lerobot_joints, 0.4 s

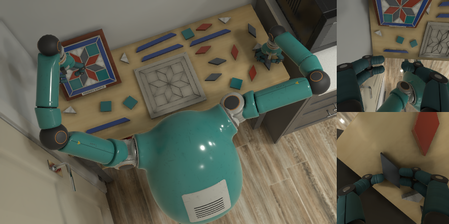R joints 110 130 -94 115 104 -74 -47, 338 -532 9, 0 1 -100, 59 81 0, 29, tips 0 -26 129, 12 20 130, -12 20 130. L joints 30 144 27 80 -38 112 -66, 395 330 368, 0 0 -100, 0 -100 0, 32, tips 0 25 129, 12 -24 131, -12 -24 131. Torso joints 326. Base. Camera -371 125 1649, 36 -7 -93, -34 -94 -6
{"right_j1.pos": 109.6, "right_j2.pos": 130.1, "right_j3.pos": -93.9, "right_j4.pos": 115.0, "right_j5.pos": 103.6, "right_j6.pos": -73.9, "right_j7.pos": -47.2, "right_grip.pos": 23, "right_thumb_x.pos": 0.0, "right_thumb_y.pos": -25.9, "right_thumb_z.pos": 129.4, "right_index_x.pos": 11.5, "right_index_y.pos": 19.8, "right_index_z.pos": 130.4, "right_middle_x.pos": -11.5, "right_middle_y.pos": 19.9, "right_middle_z.pos": 130.4, "left_j1.pos": 30.0, "left_j2.pos": 144.3, "left_j3.pos": 27.4, "left_j4.pos": 80.3, "left_j5.pos": -37.8, "left_j6.pos": 111.8, "left_j7.pos": -65.7, "left_grip.pos": 26, "left_thumb_x.pos": 0.0, "left_thumb_y.pos": 25.3, "left_thumb_z.pos": 129.4, "left_index_x.pos": 11.5, "left_index_y.pos": -24.0, "left_index_z.pos": 130.7, "left_middle_x.pos": -11.5, "left_middle_y.pos": -24.0, "left_middle_z.pos": 130.7, "t1.pos": 326.0, "forward.pos": 0.0, "left.pos": 0.0, "turn_left.pos": 0.0}

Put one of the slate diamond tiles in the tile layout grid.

{"right_j1.pos": 109.9, "right_j2.pos": 130.5, "right_j3.pos": -92.8, "right_j4.pos": 115.1, "right_j5.pos": 104.1, "right_j6.pos": -75.1, "right_j7.pos": -47.0, "right_grip.pos": 11, "right_thumb_x.pos": 0.0, "right_thumb_y.pos": -20.9, "right_thumb_z.pos": 128.4, "right_index_x.pos": 11.5, "right_index_y.pos": 16.8, "right_index_z.pos": 129.4, "right_middle_x.pos": -11.5, "right_middle_y.pos": 16.9, "right_middle_z.pos": 129.4, "left_j1.pos": 30.0, "left_j2.pos": 144.3, "left_j3.pos": 27.4, "left_j4.pos": 80.3, "left_j5.pos": -37.8, "left_j6.pos": 111.8, "left_j7.pos": -65.7, "left_grip.pos": 25, "left_thumb_x.pos": 0.0, "left_thumb_y.pos": 25.3, "left_thumb_z.pos": 129.6, "left_index_x.pos": 11.5, "left_index_y.pos": -23.9, "left_index_z.pos": 130.8, "left_middle_x.pos": -11.5, "left_middle_y.pos": -23.9, "left_middle_z.pos": 130.8, "t1.pos": 326.0, "forward.pos": 0.0, "left.pos": 0.0, "turn_left.pos": 0.0}
